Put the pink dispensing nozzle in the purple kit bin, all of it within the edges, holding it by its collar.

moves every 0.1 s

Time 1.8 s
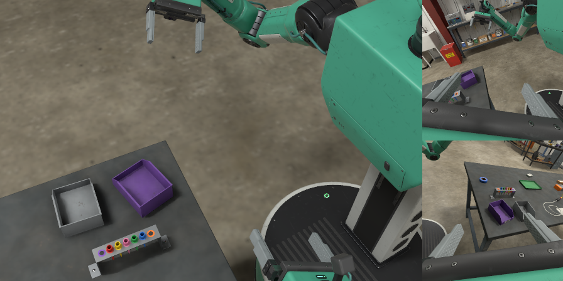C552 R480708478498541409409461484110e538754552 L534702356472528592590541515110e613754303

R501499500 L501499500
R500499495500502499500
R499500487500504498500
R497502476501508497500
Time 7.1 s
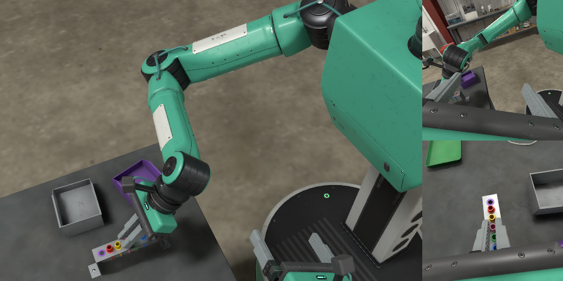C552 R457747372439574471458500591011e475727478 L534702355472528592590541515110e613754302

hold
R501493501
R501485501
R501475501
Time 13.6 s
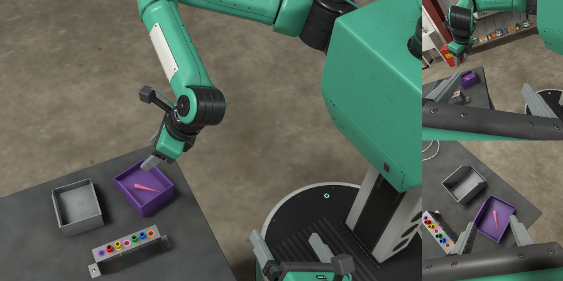C552 R469727414447584511520500598060e470671498 L534702355472528592590541515110e613754302

hold
hold
hold
hold
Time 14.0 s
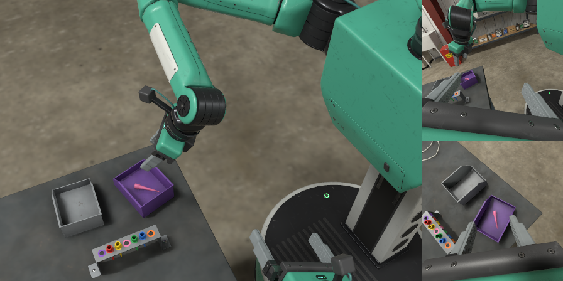C552 R469727414447584511520500598060e470671498 L534702355472528592590541515110e613754302

done
